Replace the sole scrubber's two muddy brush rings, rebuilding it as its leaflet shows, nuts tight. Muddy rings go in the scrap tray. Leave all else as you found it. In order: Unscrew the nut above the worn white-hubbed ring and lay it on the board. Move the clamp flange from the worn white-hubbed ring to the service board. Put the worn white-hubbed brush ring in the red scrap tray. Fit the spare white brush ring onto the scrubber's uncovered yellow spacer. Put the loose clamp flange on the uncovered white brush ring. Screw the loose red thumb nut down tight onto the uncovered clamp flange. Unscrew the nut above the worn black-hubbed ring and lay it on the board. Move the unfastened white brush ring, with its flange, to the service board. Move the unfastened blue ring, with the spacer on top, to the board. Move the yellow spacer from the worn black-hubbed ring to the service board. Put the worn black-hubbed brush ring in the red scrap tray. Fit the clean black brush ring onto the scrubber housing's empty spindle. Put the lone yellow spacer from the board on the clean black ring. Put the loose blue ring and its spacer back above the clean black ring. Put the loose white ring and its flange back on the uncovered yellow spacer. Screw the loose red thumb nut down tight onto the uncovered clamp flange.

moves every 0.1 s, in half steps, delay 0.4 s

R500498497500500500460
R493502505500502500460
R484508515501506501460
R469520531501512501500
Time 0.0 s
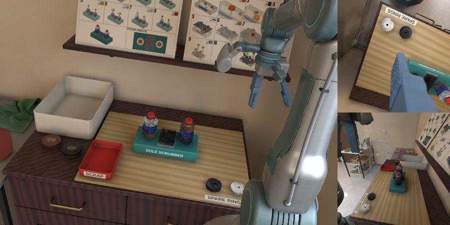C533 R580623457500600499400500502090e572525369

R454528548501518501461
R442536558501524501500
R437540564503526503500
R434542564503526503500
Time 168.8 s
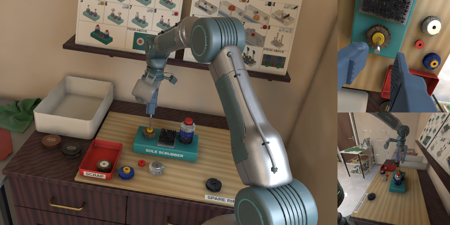C533 R502669505498599489488489401035e538564432

R503498497
hold
R501498499
R501510499
R501528499
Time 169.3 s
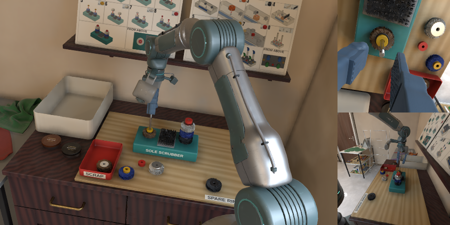C533 R503670506499599490488489401035e538565433

R501550499
R501564499
R503572497
R503570497
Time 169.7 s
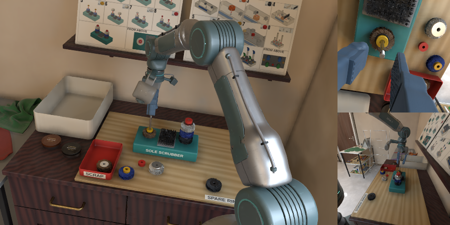C533 R503672506499599489488489401035e538566433

R503556497
R503538497
R501522501
R503512503
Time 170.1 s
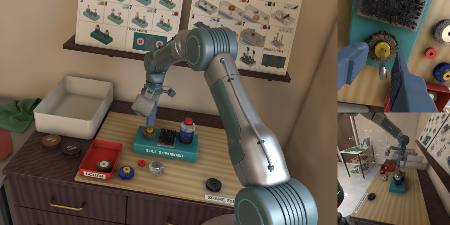C533 R502686506499599489488489401035e536572437

R503504503
hold
hold
R501500501500500500490
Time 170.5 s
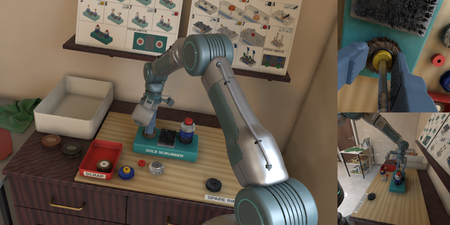C533 R503694507499599489488489401035e535577440

R501500501500500500490
R501500501500500500490
R503500500500500500472
hold
hold
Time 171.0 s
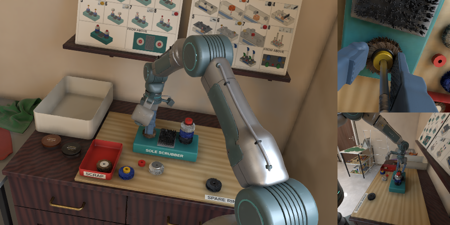C533 R503694507499599489488489401035e535578440

R503500500
hold
hold
R503484500
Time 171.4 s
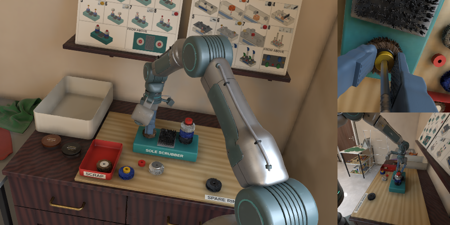C533 R503694507499599489488488401024e535578440

R503462500
R503428497
R503404497
R503396497
R504406496500500500500
R511432485
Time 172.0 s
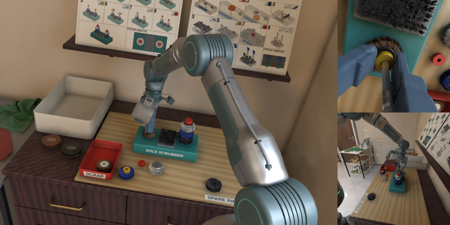C533 R503691507499599489488489401024e536576439

R521462473
R536496454
R548520435
R554542425
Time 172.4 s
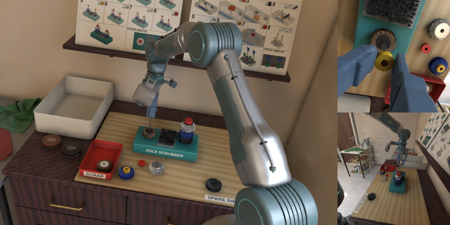C533 R503672507498599490488490401024e538567434

R556554424
R554566428
R552570431
R549576434
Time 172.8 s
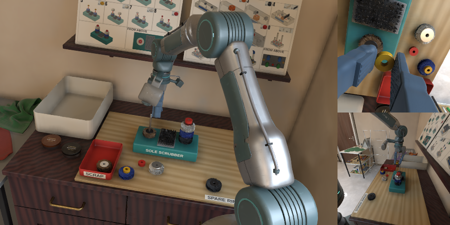C533 R509670499498599490487490401024e542558428

R545580438
R538588448
R531590460
R517580475
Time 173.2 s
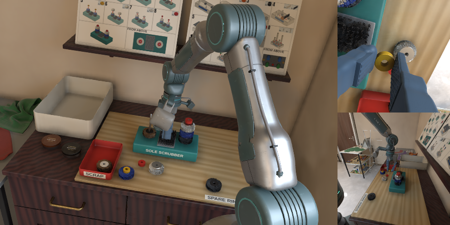C533 R521685482498599490488490401024e546554425

R508560488
R503540497
R501524499501500501511
hold
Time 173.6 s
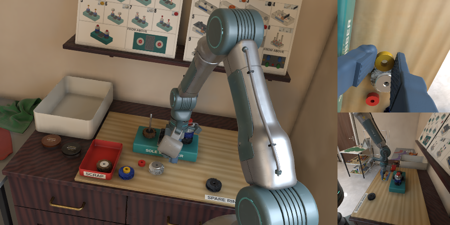C533 R528702473499599489487489401024e546558430

R503500497500500500500
hold
hold
hold
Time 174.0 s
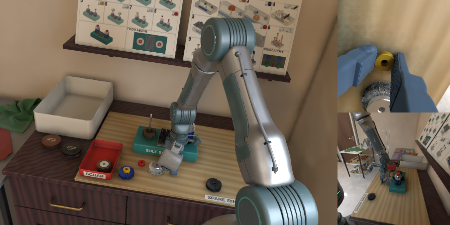C533 R529713472498599490488489401024e545564435

R501498496
R501492493
R500480494
R500464497500500500533
R500440500503500500500
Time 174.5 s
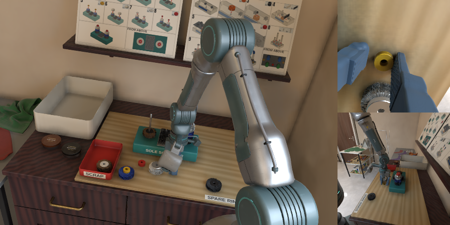C533 R529713471499599490488490401035e545564435

R497420503
R489406515503500500500
R481404524504500498500
R472408534506500500500
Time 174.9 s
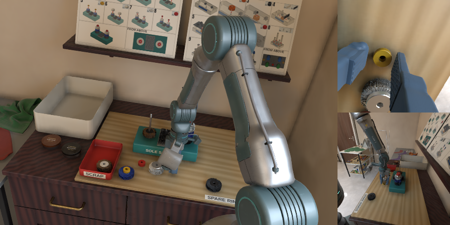C533 R529709471499599490488489401035e545562433

R464416543506500500500
R456424552
R451434558504500498500
R447446562506500500500
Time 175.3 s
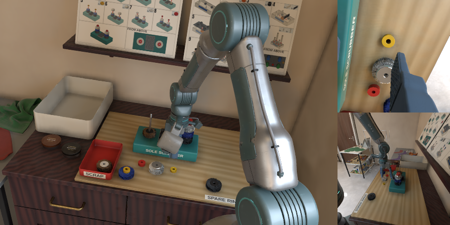C533 R525689475499600493487493401068e547550421

R444454565506500500500
R445466564506500500500
R451480561
R464496543504500501500
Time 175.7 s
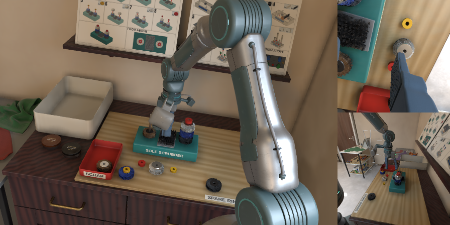C533 R516674487500600496487496401068e544550420

R479506527
R492506509
R499500501
hold
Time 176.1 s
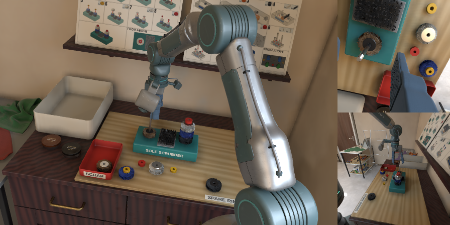C533 R505668499500600499487499401068e540555424

hold
R503516497
R503536497
R503562500
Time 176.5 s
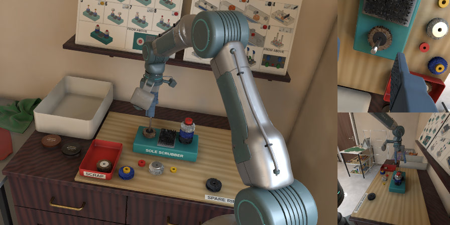C533 R502670503500600500487500401068e538559427

R503576500
R501586499
R501584499
R503568497
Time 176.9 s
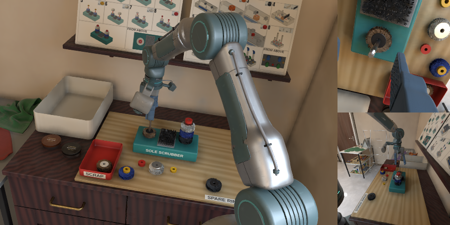C533 R502675502500600500487500401068e537560428

R503546497
R503524500
R503510503
hold
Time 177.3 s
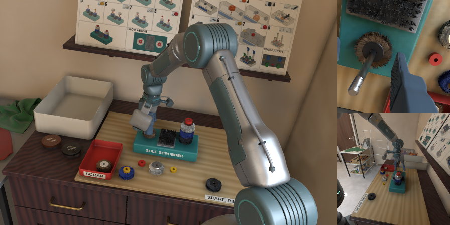C533 R502693503500600500487500401068e535568434

hold
R501496499501500501460
R501498499500500500460
R501498499500500500460
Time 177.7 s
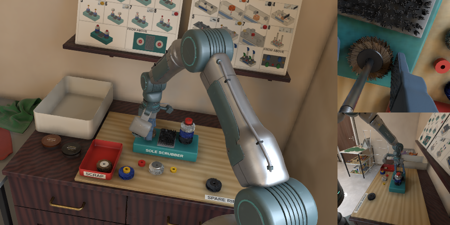C533 R502698503500600500487500401068e534573436

R501498499500500500490
R503498497500500500490
R503498497500500500490
hold
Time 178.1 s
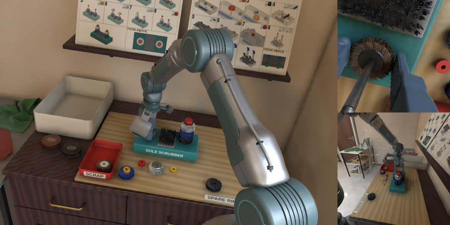C533 R502698503500600500487500401057e534573436

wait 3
R503478497
R503456497
R501424499
R503404497
R503390497
R501394496
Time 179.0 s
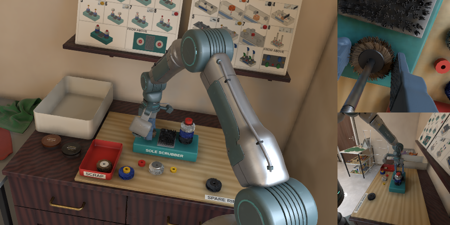C533 R502697503500600500487500401056e534572436

R494416495
R485444489
R463480478
R439508466
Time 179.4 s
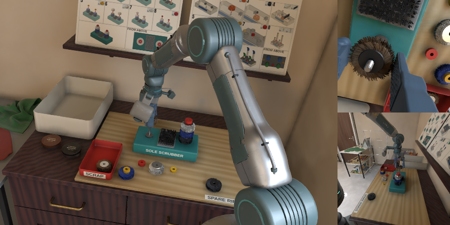C533 R502679503500600501487500401056e537563430

R421534456
R414548452
R414554452501510501500
R415558453500520503500
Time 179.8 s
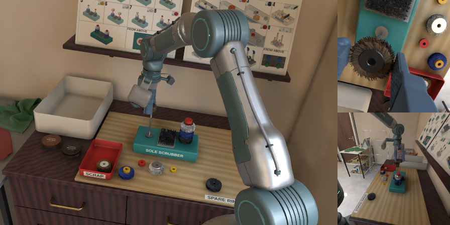C533 R496667500500600500487500401056e534558425

R417560452500526503500
R418560453500528503500
R420560455501528501500
R427556458500526503500
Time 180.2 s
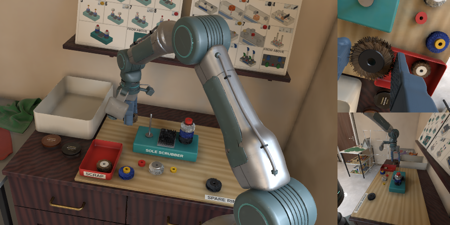C533 R480677492501600500484501401056e526563424

R444544466500520503500
R463528478500514503500
R484512488
hold
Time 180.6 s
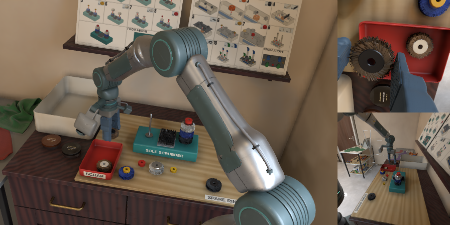C533 R463690483501600500465501406056e514571423

R501496499
hold
R501500499
R503516497
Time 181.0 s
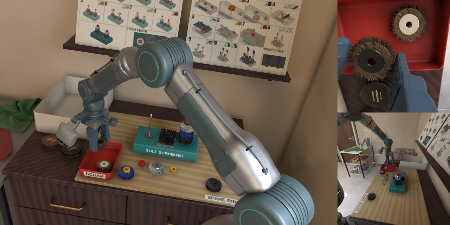C533 R454698478500600500455500411056e508577422

R503534497500502500500
R503550497
R501554499
R503542497
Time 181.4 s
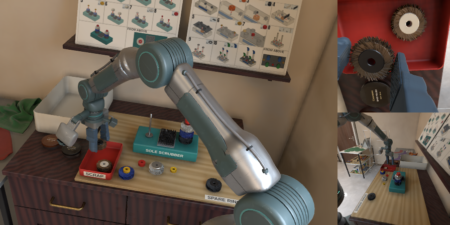C533 R454698478500600500455500411056e508577422

R503524497501500501510
R503508497501500501509
hold
hold
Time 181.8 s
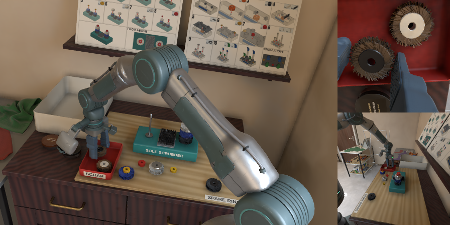C533 R454708478500600500454500411056e506584424

hold
hold
hold
hold
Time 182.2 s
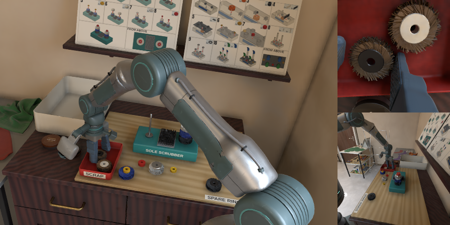C533 R454711478500600500454500411066e505585425

R501494496
R500490494
R501478496
R503462497
R503448497
R506442497500498500503
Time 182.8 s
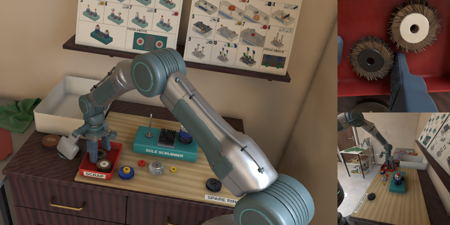C533 R454711478500600500454500411065e506585425

R529456491
R559474486499496499500
R584488479499492499500
R598492475500490500500
